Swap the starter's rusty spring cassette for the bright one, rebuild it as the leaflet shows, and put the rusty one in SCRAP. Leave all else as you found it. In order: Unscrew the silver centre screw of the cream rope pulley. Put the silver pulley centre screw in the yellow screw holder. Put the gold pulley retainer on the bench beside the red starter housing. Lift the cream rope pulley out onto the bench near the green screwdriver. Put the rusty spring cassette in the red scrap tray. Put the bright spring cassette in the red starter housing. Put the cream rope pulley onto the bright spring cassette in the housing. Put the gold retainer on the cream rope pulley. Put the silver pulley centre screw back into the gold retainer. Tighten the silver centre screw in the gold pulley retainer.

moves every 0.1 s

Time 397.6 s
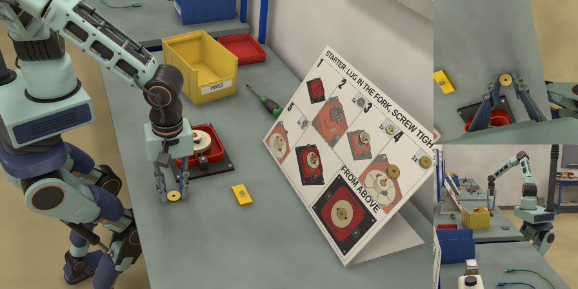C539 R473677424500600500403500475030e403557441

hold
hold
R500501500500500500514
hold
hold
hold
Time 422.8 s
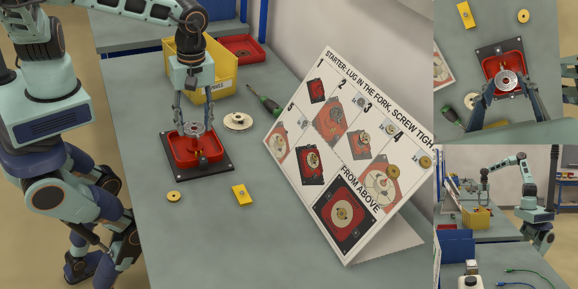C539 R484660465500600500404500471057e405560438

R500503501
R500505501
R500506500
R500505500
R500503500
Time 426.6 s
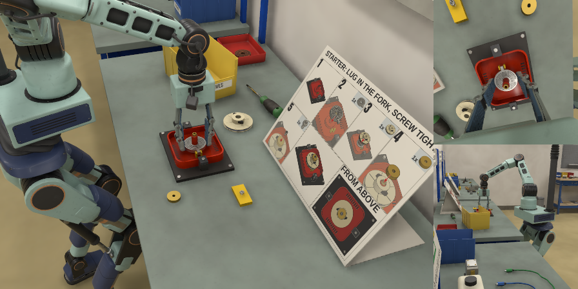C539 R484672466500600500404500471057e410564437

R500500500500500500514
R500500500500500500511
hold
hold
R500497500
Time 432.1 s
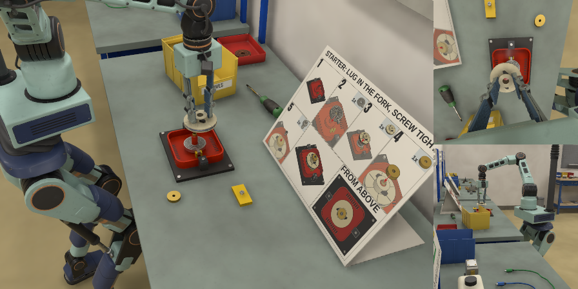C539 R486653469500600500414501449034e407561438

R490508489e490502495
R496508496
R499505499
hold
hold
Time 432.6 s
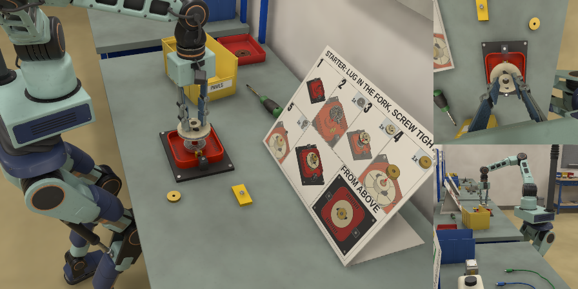C539 R484657466500600500414500449034e404562437

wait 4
R500501500
R500503501
R500505501
R501506501
R501505501
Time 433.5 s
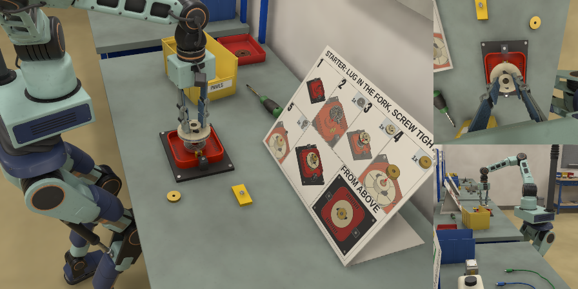C539 R484658466500600500414500449034e405562437

R500504501
R500503500
R500502500
R500502500
R499503500
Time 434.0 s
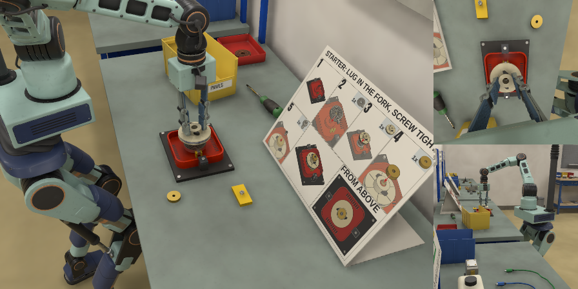C539 R484660466500600500414500449034e406563437

R500504500
R500504500
R500505501
R500505501
R500505501
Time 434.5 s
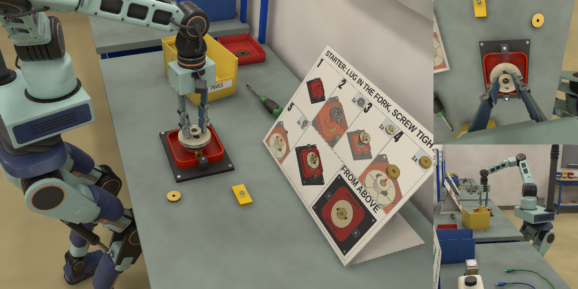C539 R484663466500600500414500449034e407563436

R500505500
R500506500
R500506500
R500505501
R500503501
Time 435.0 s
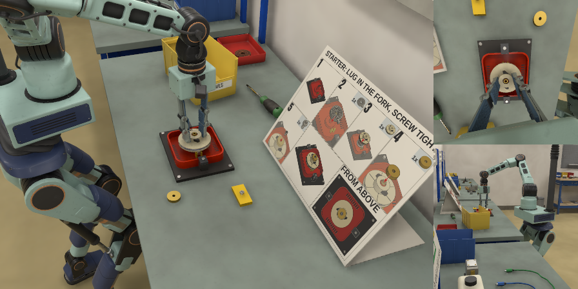C539 R484666466500600500414500449034e408564436

R500502501
R500503501
R500503501
R500503501
R500504501
R500500500
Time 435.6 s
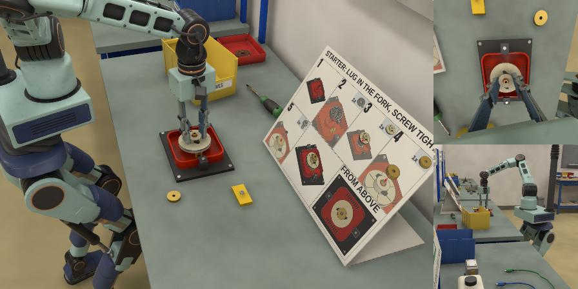C539 R484667466500600500414500449034e408564436

hold
hold
hold
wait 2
R500500501500500500515
R500500501500500500514
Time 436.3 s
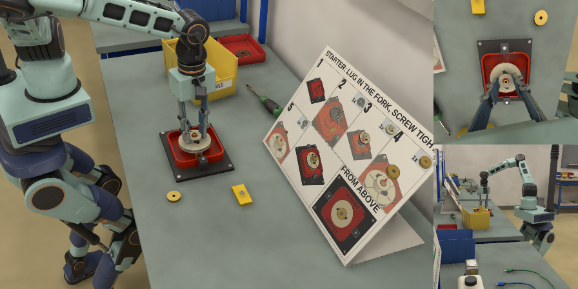C539 R484667466500600500414500449037e408564436

R500500500
hold
R500499500
R500493500
R500485498
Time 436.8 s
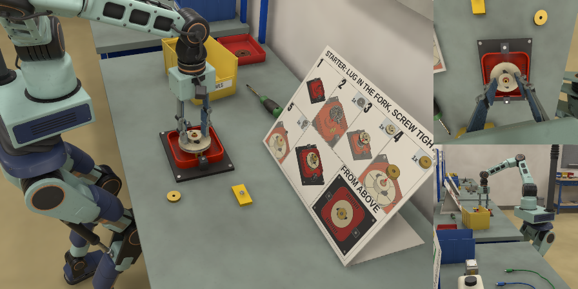C539 R484665466500600500414500449048e408564436

R497480490500502500500
R494479479500504500500
R491487465500507500500
R488498453500509500500
R487504448500511500500e477508489
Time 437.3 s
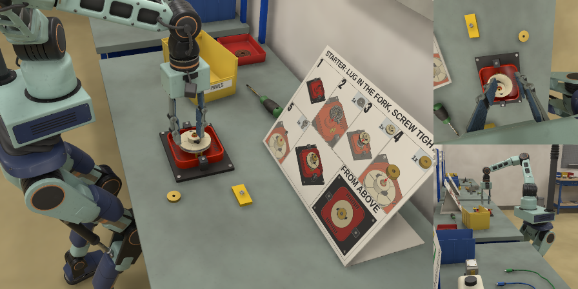C539 R480658452500600500410500457048e398562435

R486504448500511500500
R487505449500510500500
R488508453499509500500
R491515464499507500500
R495521480499504500500
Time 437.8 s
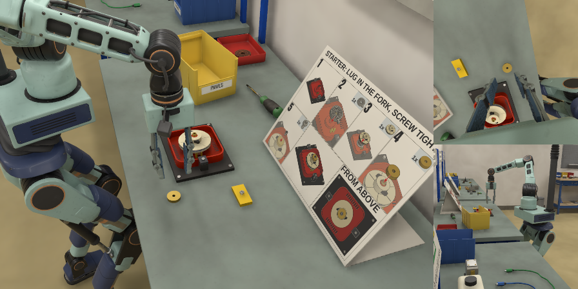C539 R474662427501600501404501474048e389567430

R498520491499502500500
R499515498e502508495
R500508500
hold
hold
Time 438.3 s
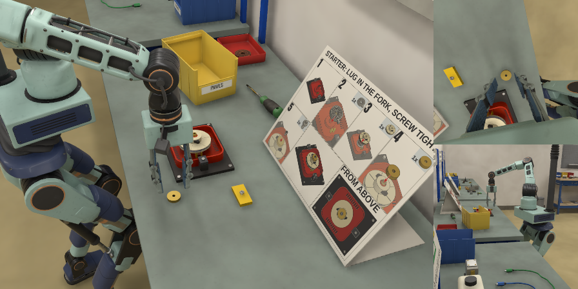C539 R473669424500600500403500475048e390570428

hold
hold
R500505500
R500511500
R500516500
R499517499
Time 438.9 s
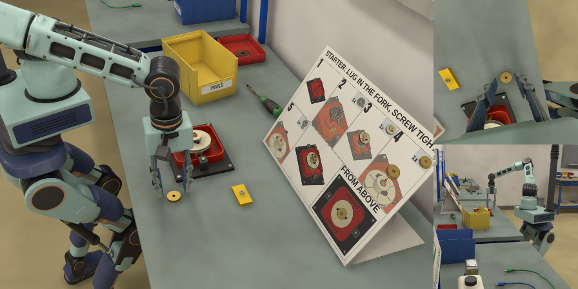C539 R473674424500600500403500475048e391571427

R500513500
R499509500
R500504500
R500501500
hold
R500500500500500500477
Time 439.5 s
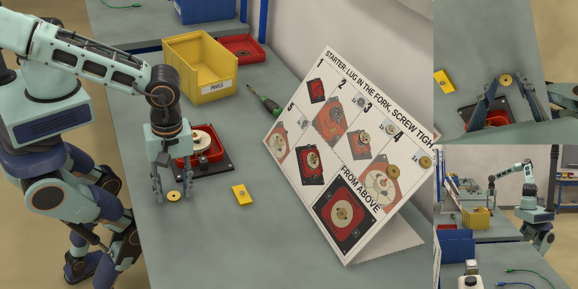C539 R473677424500600500403500475048e392573426

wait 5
R500500500500500500494
hold
hold
hold
hold
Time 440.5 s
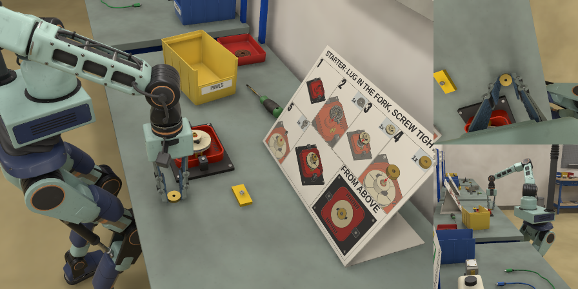C539 R473677424500600500403500475030e392573426

R500493500
R500485500
R500474500e495491505
R500467502e494489507
R503464512
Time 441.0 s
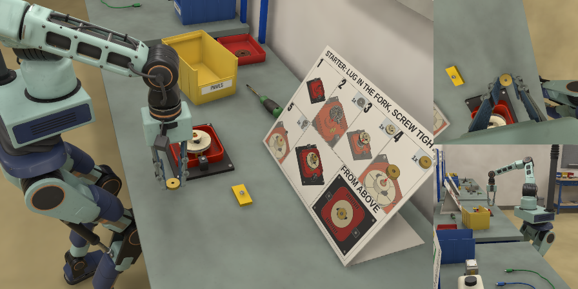C539 R473665425501600500403501475030e389569429

R506465524
R509477536
R512490544
R513497548e518492508
R513497548
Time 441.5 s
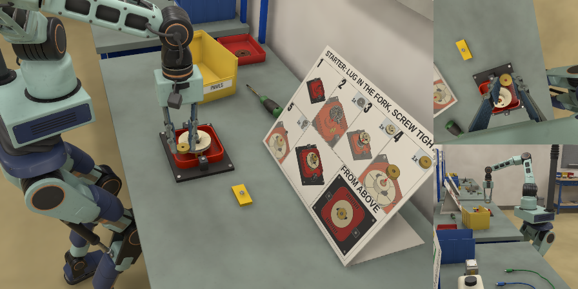C539 R479657447500600499403500475030e394560436

R512498546
R511499543501500500500
R509502535
R507505526
R504508514
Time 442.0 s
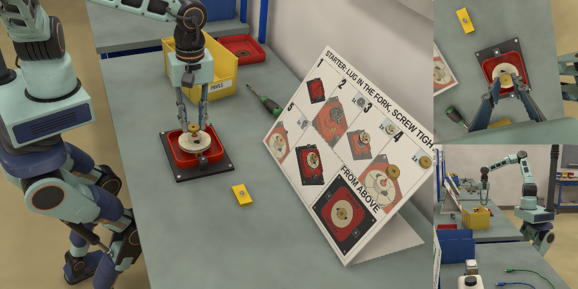C539 R484658465500600500403500475030e404557441

R501509506
hold
R500501500
hold
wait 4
R500501500
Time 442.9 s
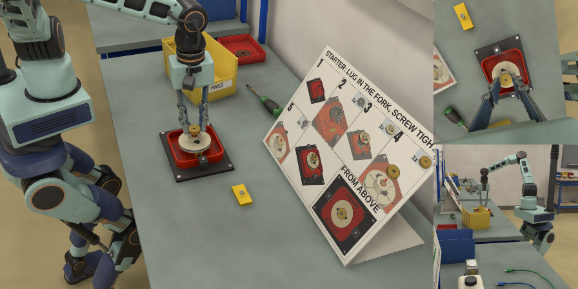C539 R484660466500600500403500475030e406558441

R500504500
R500505500
R500504500
R500503499
R500503499
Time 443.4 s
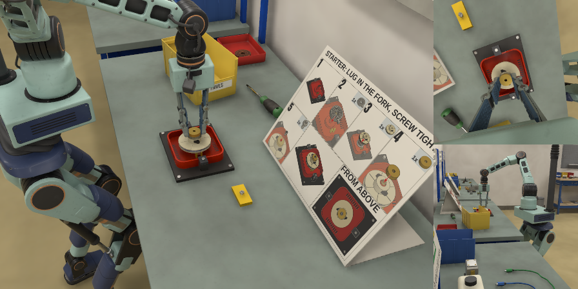C539 R484662466500600500403500475030e406558440

R500503500
hold
R500503500
R500503500
R500503500
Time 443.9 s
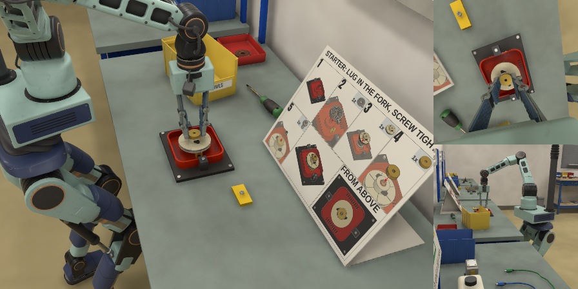C539 R484663466500600500403500475030e407559440

R500503500e501504497
R500504500
R500500500
hold
hold
hold
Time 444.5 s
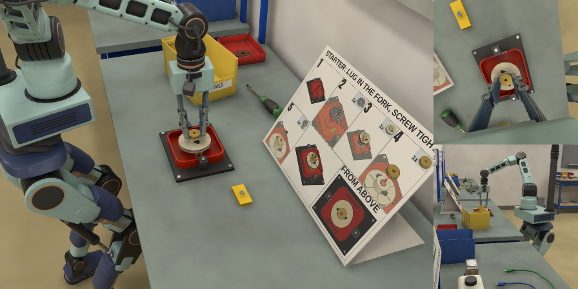C539 R484663466500600500403500475030e407559440

hold
hold
R500500500500500500514
R500500500500500500511
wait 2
R500499500
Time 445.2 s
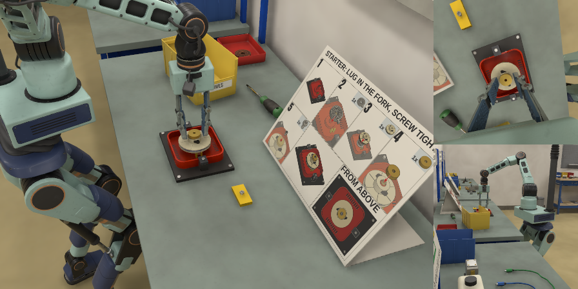C539 R484663466500600500403500475041e407559440

R500493500
R501486498
R507484490
R514486481500500501480
R521494471500499501500
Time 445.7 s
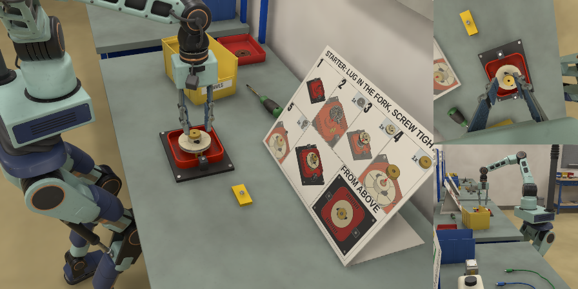C539 R487657462500600500403500475041e406559440

R526501464500499500500
R528505460500499499500
R528505459
R528504460499499500500e520523490
R529505461499499500500
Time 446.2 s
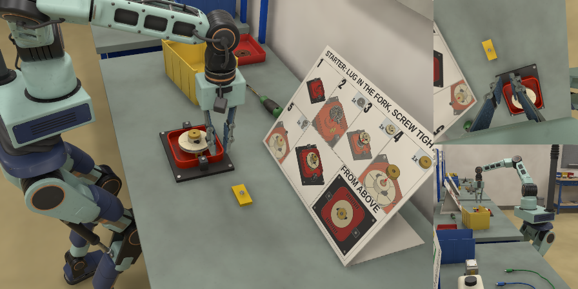C539 R501658441500600501404500474022e416570435

R528506462499499499500
R524508466499499499500
R517513476
R511517485
R505515493
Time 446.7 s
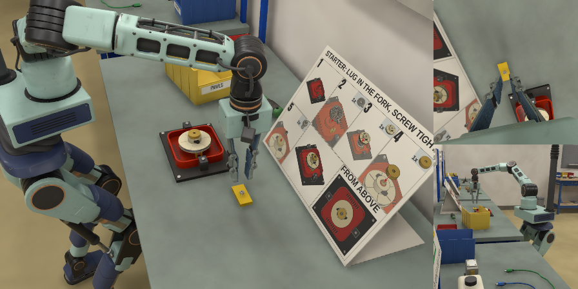C539 R512664426499600501404500472022e426580433

R502510498
hold
hold
hold
R500500500
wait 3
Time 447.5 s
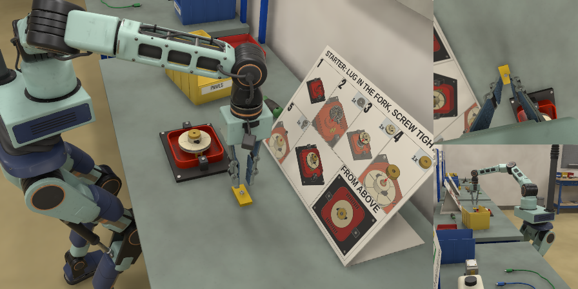C539 R513667425500600500404500472022e426581432

R500505500e500505497
R500511500
R500515500
R500515500
R500513500
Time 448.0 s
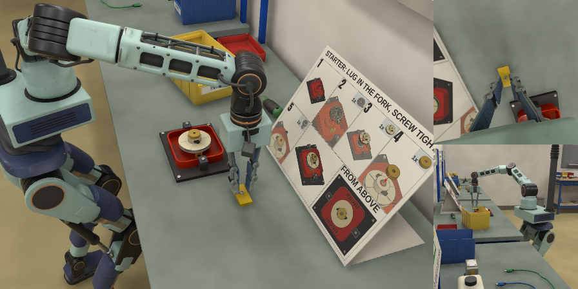C539 R513672425500600500404500472022e427584431

R500509500
hold
R500501500
hold
R500500500500500500486
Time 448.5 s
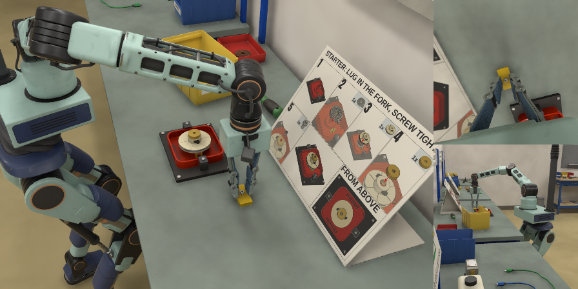C539 R513675425500600500404500472021e427585431

hold
hold
hold
hold
R500500500500500500497
hold
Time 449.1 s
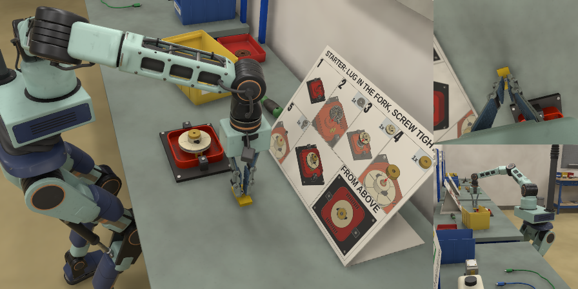C539 R513675425500600500404500472009e427585431

hold
R500492500
R500482500
R500470500500499500500
R498464503500497500500e494486505
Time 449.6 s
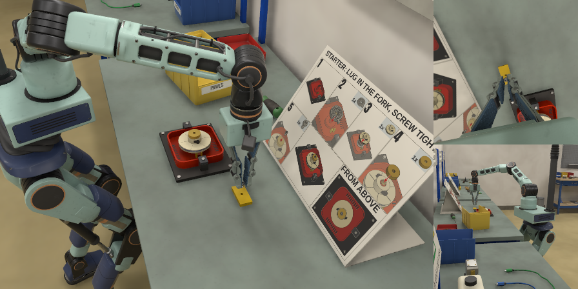C539 R513665425500600500404500471009e426582432

R489463514500491500500e486481504
R479470528500484500500e479477503
R473481537500478500500e475479501
R470493541500474501500e475483500
R469498543500473501500e477487499
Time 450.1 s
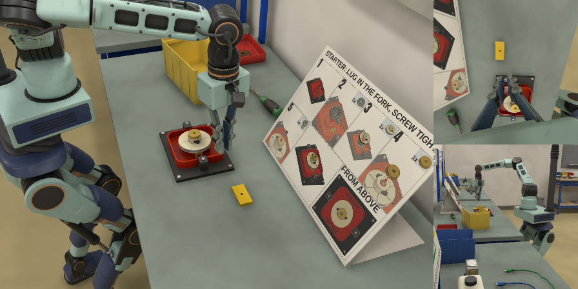C539 R500654442501600499421500439009e415571433

R468499544501473501500
R469499543501473501500
R471499541501475501500
R475500536501479501500
R480502527501483500500e491501497
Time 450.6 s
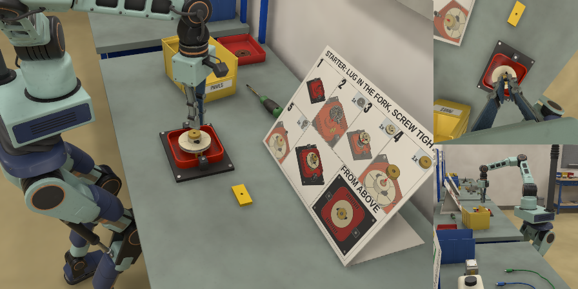C539 R485654464501600499455499411009e405564434

R488506515501490500500
R495509507501496501500
R499507503
hold
R500500500501500500500
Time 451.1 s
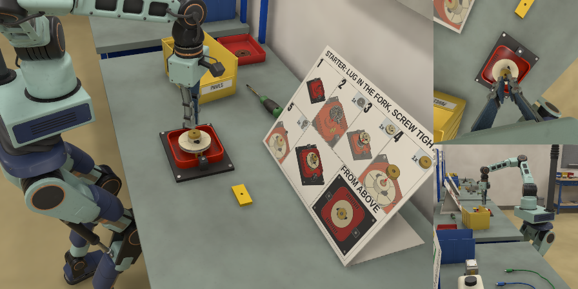C539 R483656467500600500461500408009e404566433

hold
hold
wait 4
R500501499
R502503499
R503505498
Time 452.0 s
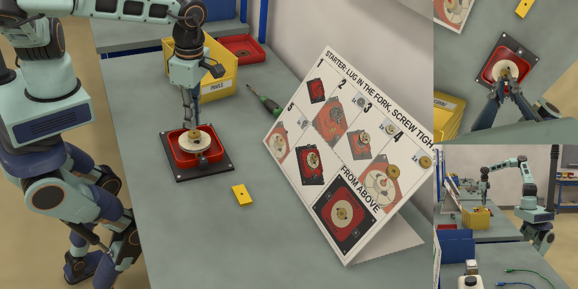C539 R483657466500600500461500408009e404566433

R502505499
R501505499
R501504500
R501503500
R500503500
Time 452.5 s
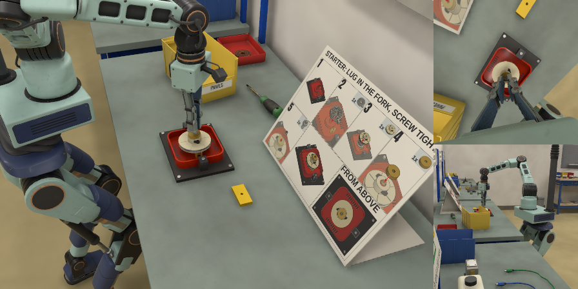C539 R484660466500600500461500408009e405567432

R500503500
R500503500
R500503500
R500503499
R500502499
R500500500
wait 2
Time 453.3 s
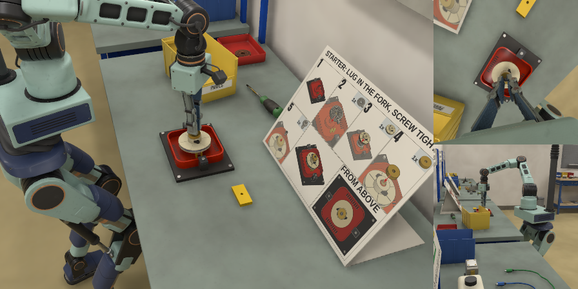C539 R484661466500600500461500408009e406568432

hold
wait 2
R500500499500504500500
R500501499500525500500
R500501499500547500500
R500501500500558501500e502476521
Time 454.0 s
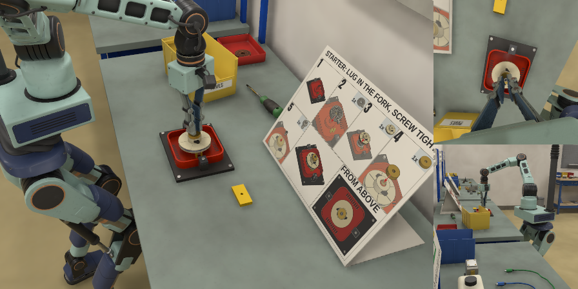C539 R484661466500600500423501436009e406563436

R500501500500561501500
R500501500499560501500e503478523
R500501500499560500500
R500501500500560500500
R500501500500561500500e506481526
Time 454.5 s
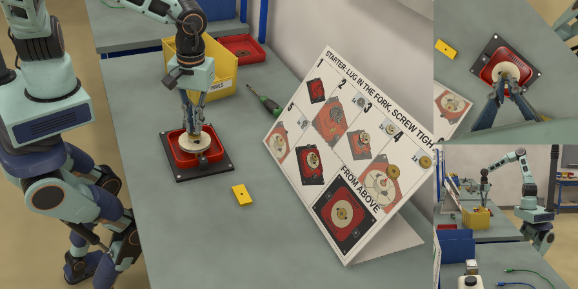C539 R484661466500600500409500541009e407551449

R500501500500560501500
R500501500500560501500
R500501500500560501500e507487524
R500501500500561501500
R500501500499560501500e506491521
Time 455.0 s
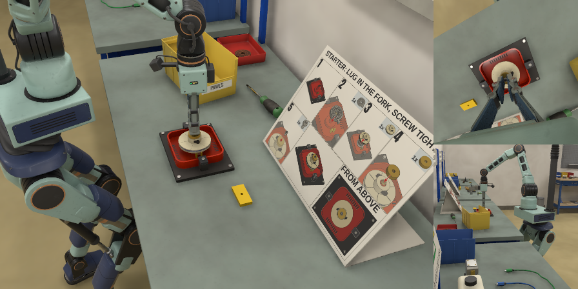C539 R484661466500600501499499600009e410543462

R501501500499560500500
R501501500500559500500
R501501500500560500500e506495517
R501501500500559501500
R500501500500560500500
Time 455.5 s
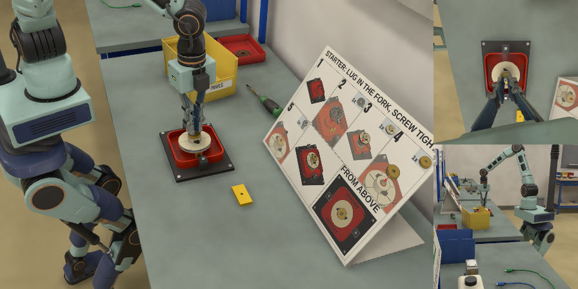C539 R484661466500600501589500545009e413540472

R500501500499559500500e504496513
R500501500499559500500
R500501500500560500500
R500501500500560500500
R500501500500560501500e504499509
